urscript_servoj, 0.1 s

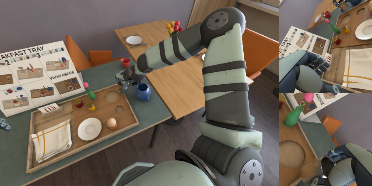R joints 130 27 32 112 22 17 -31, 550 -134 101, 11 4 -99, 95 30 11, 42, tips 13 11 105, 18 66 105, 3 66 105, -10 60 102. L joints 149 81 52 113 67 -20 -90, 433 334 199, 0 -1 -100, -77 64 -1, 44, tips 13 -11 104, 18 -67 106, 4 -68 106, -10 -68 102. Torso joints 678. Base. Head -26 53. Camera 120 -31 603, 54 -27 -80, -44 -90 0
servoj([2.2755, 0.4690, 0.5660, 1.9609, 0.3811, 0.2986, -0.5460]) # right
rq_move(121) # right
set_thumb([0.013, 0.011, 0.105]) # right
set_index([0.018, 0.066, 0.105]) # right
set_middle([0.003, 0.066, 0.105]) # right
set_ring([-0.010, 0.060, 0.102]) # right
servoj([2.6044, 1.4056, 0.9104, 1.9711, 1.1737, -0.3515, -1.5733]) # left
rq_move(116) # left
set_thumb([0.013, -0.011, 0.104]) # left
set_index([0.018, -0.067, 0.106]) # left
set_middle([0.004, -0.068, 0.106]) # left
set_ring([-0.010, -0.068, 0.102]) # left
set_torso([0.678])
set_base([0.000, 0.000, 0.0000])
set_head([-0.4568, 0.9256])

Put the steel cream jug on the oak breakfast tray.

servoj([2.2984, 0.3767, 0.6214, 2.1060, 0.5252, 0.4353, -0.2795]) # right
rq_move(167) # right
set_thumb([0.014, 0.034, 0.100]) # right
set_index([0.017, 0.051, 0.103]) # right
set_middle([0.003, 0.058, 0.103]) # right
set_ring([-0.010, 0.061, 0.102]) # right
servoj([2.6040, 1.4060, 0.9101, 1.9708, 1.1726, -0.3508, -1.5739]) # left
set_thumb([0.014, -0.011, 0.105]) # left
set_middle([0.003, -0.068, 0.106]) # left
set_ring([-0.010, -0.069, 0.102]) # left
set_base([0.000, 0.000, 0.0002])
